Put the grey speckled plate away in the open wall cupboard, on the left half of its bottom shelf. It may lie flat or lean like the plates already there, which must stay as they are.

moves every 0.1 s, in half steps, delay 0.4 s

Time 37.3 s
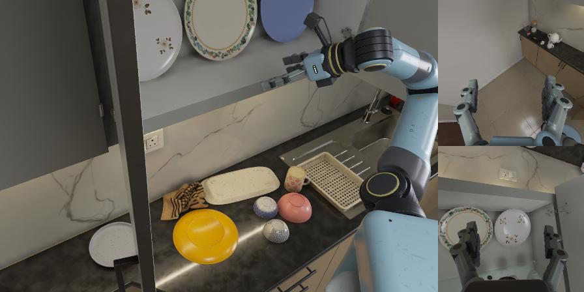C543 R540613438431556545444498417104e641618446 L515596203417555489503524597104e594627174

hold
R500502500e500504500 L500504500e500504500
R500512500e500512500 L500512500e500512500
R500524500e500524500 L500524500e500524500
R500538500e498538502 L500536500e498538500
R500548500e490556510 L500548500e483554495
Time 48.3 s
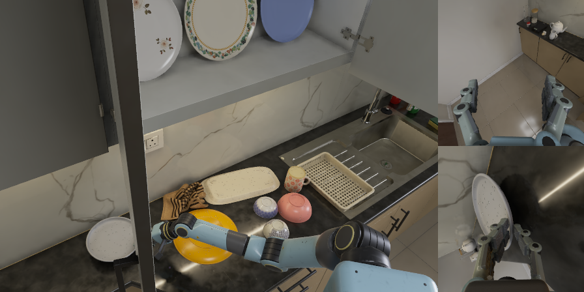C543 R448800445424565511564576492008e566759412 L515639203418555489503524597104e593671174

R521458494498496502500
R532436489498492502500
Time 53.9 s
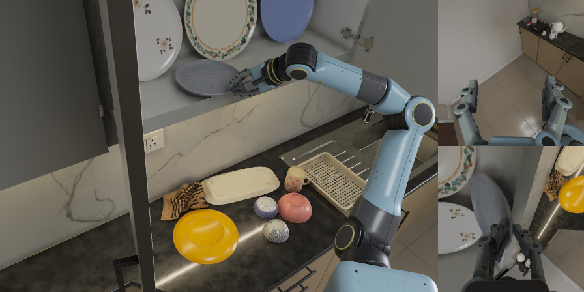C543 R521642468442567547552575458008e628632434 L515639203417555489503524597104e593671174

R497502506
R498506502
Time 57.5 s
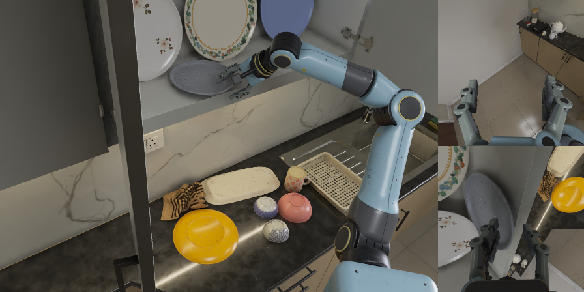C543 R517645474448574542558567453059e620628433 L515639203417555489503524597104e593671174

R512482492502498502500
R524470480503496505500
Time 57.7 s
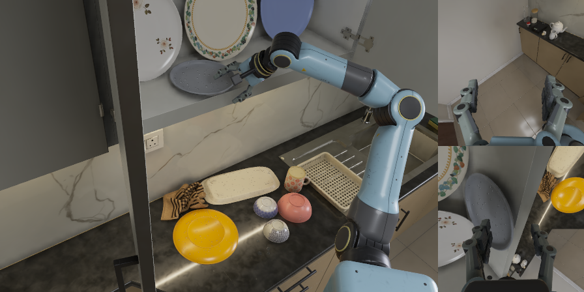C543 R517645474448575542558567453070e620628433 L515639203418555489503524597104e593671174

R534464465505494507500
R542466448506490511500
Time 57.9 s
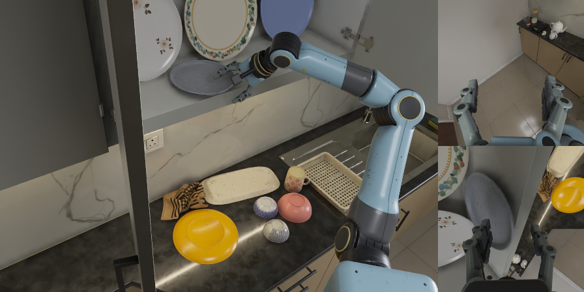C543 R517645474448575542558567453070e620628433 L515639203418555489503524597104e593671174

R546476433510486514500
R548484425510484514500
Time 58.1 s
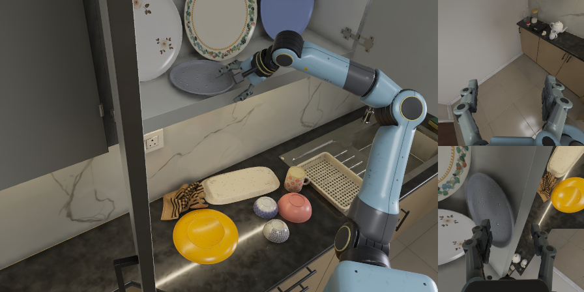C543 R518642472447573542558568454070e622628432 L515639203418555489503524597104e593671174

R548488425510486514500
R542490432508486514500
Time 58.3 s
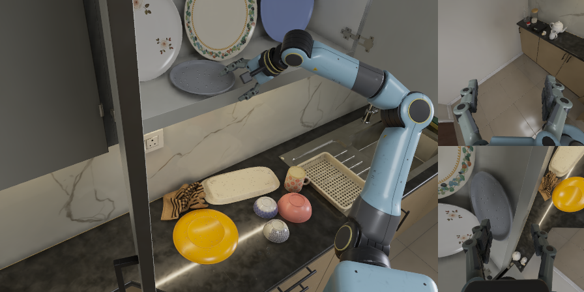C543 R522639467443570542556571458070e628629431 L515639203418555489503524597104e593671174

R535492441506488511500
R523496461503492507500
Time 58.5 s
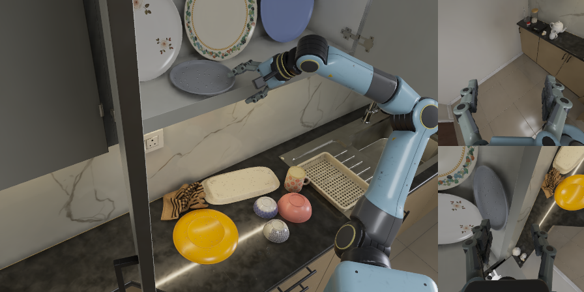C543 R527637460437565542555576464070e635633431 L515639203418555489503523597104e593671174

R509498481502496502500
R501500496
